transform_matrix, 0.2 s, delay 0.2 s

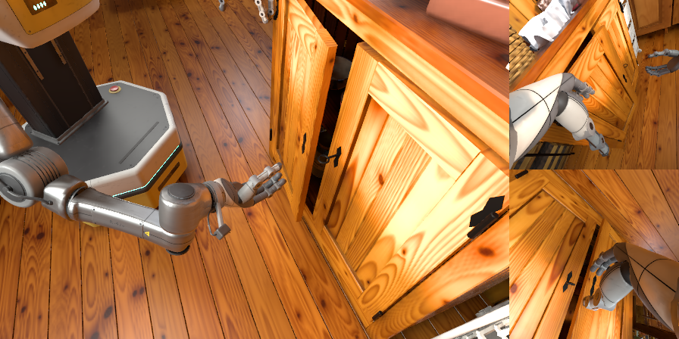R 727 -98 460, 58 78 24, -3 31 -95, 55, tips 13 15 135, 25 86 136, 6 87 136, -11 87 132. L 523 174 676, 0 0 -100, -100 0 0, 104, tips 9 10 133, 25 -112 135, 7 -113 135, -11 -113 131. Camera 861 -504 1015, -27 56 -78, 91 41 -2
right matrix: 0.817 -0.027 0.576 0.727 -0.540 0.314 0.781 -0.098 -0.202 -0.949 0.242 0.460; gripper: 0.055; thumb: 0.013 0.015 0.135; index: 0.025 0.086 0.136; middle: 0.006 0.087 0.136; ring: -0.011 0.087 0.132
left matrix: 0.000 -1.000 -0.004 0.523 -1.000 0.000 0.001 0.174 -0.001 0.004 -1.000 0.676; gripper: 0.104; thumb: 0.009 0.010 0.133; index: 0.025 -0.112 0.135; middle: 0.007 -0.113 0.135; ring: -0.011 -0.113 0.131

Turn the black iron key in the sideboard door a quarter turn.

done
